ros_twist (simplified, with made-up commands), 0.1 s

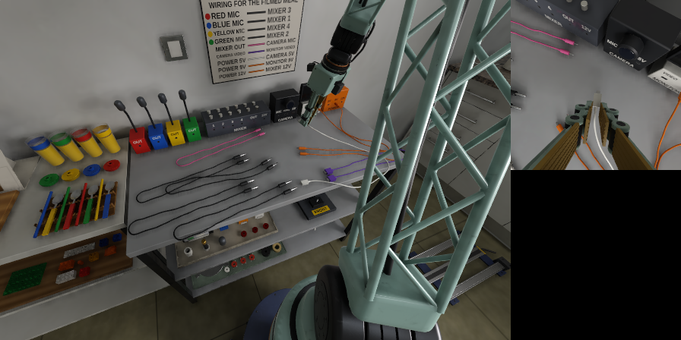R 671 -305 108, 21 10 -97, 38 -92 -1, 15. Base. Head -22 47. Camera 53 180 607, 63 -25 -74, -37 -93 0

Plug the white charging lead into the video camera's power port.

twist: {linear: {x: 0.156, y: -0.070, z: -0.014}, angular: {x: 0.06, y: -0.03, z: -0.73}}
gripper: {position: 0.000}
cmd_vel: {linear: {x: 0.000, y: 0.000}, angular: {z: 0.00}}
head: {pan: 0.00, tilt: 0.00}
